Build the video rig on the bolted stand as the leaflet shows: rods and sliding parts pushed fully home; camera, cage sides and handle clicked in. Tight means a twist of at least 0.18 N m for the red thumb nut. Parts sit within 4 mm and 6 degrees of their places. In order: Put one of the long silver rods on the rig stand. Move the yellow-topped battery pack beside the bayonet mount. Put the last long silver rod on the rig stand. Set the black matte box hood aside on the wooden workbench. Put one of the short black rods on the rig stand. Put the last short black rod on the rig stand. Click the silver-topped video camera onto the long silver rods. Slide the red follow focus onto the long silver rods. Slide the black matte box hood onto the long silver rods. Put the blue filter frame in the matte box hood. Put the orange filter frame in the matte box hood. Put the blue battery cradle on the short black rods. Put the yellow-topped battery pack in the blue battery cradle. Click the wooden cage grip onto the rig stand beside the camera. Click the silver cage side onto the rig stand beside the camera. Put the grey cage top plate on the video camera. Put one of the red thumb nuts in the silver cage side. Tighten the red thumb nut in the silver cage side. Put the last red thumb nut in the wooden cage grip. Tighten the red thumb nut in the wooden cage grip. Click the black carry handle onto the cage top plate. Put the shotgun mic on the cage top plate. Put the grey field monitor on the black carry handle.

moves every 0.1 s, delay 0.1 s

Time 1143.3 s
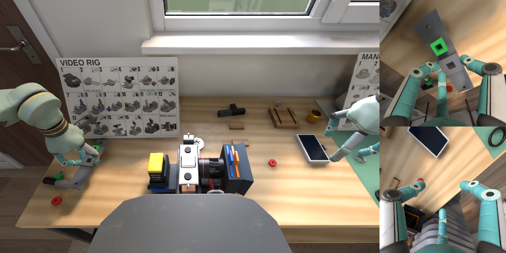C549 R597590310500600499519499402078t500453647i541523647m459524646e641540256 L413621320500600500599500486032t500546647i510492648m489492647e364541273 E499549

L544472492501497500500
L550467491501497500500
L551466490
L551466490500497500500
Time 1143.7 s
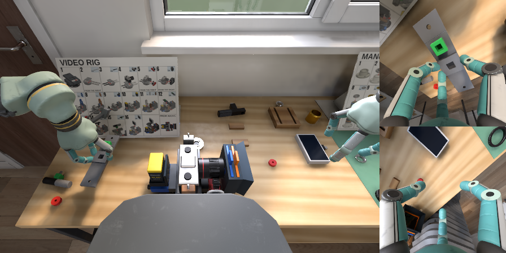C549 R597590310500600499519499402078t500453647i541523647m459524646e641540256 L428611317499600501599501490032t500546647i510492648m489492647e369535280 E499549

L551466490500497500500
L552467491501497500500
L553468491501497500500
L554473490e544479533
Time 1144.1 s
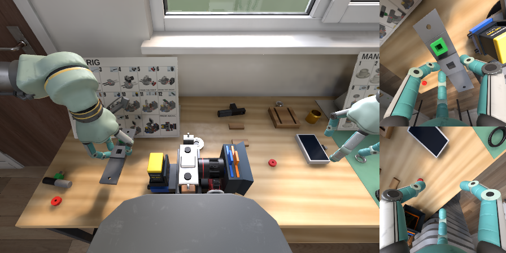C549 R597590310500600499519499402078t500453647i541523647m459524646e641540256 L446600314499600502600502493032t500546647i510492648m489492647e379528291 E499549

L556477490500497500500
L557481490501497500500
L558482489501497499500
L558483489501497499500
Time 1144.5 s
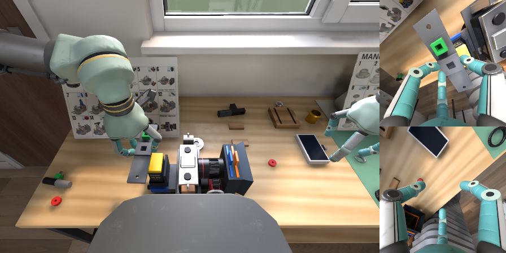C549 R597590310500600499519499402078t500453647i541523647m459524646e640540256 L466592311498600503600502496032t500546647i510492648m489492647e396521302 E499549

L557483489
L555484490501498500500
L550488490500498500500
L535499493
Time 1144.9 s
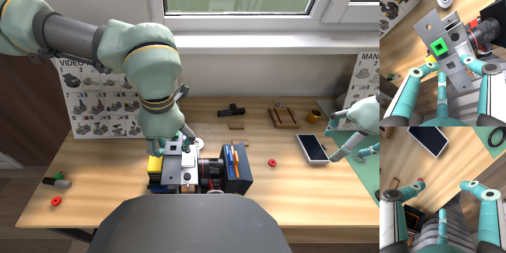C549 R597590310500600499519499402078t500453647i541523647m459524646e640540256 L486587308498600504600502499032t500546647i510492648m489492647e416517311 E499549

L519510495500499499500
L505512498
hold
L499501499
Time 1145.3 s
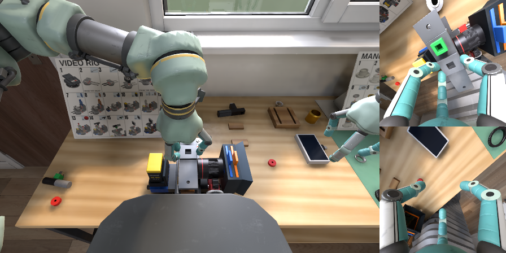C549 R597590310500600499519499402078t500453647i541523647m459524646e640540256 L493589306498600503600502501032t500546647i510492648m489492647e426518314 E499549

hold
hold
L499502499501500500500
L498505500501501500500
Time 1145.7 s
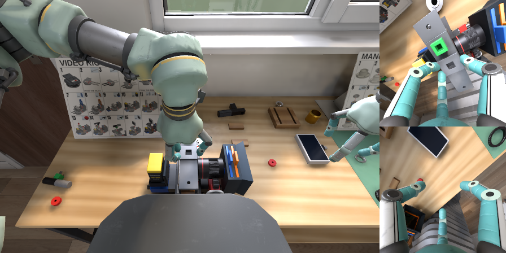C549 R597590310500600499519499402078t500453647i541523647m459524646e640540256 L493590306498600503600502500032t500546647i510492648m489492647e426519314 E499549

L497506500
L498505500
L498505499
L499505499
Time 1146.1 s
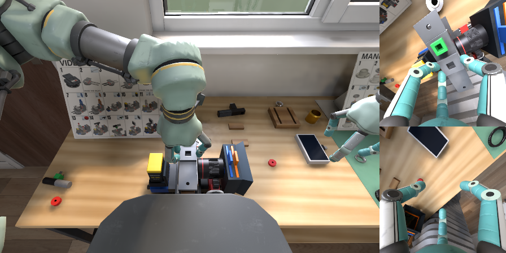C549 R597590310500600499519499402078t500453647i541523647m459524646e640540256 L493592307498600504600502500032t500546647i510492648m489492647e426520315 E499549

hold
hold
L499499499
hold
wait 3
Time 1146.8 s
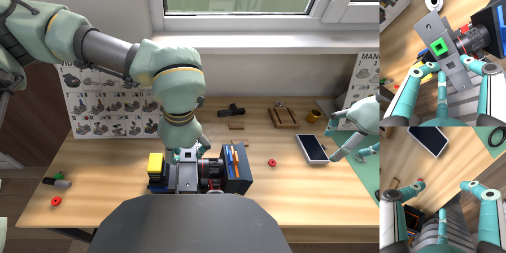C549 R597590310500600499519499402078t500453647i541523647m459524646e640540256 L493594307498600504600502500032t500546647i510492648m489492647e426521315 E499549

L498498499
hold
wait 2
L499503499
L499506499
